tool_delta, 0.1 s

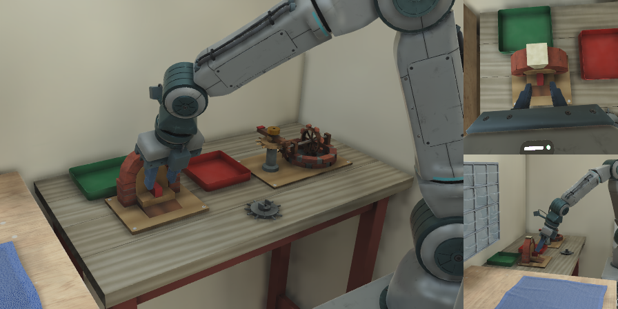R -117 425 791, -24 90 35, 81 -1 59, 37. Camera 497, 2 42 91, 100 -4 0

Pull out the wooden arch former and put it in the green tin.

R500499503500501501500
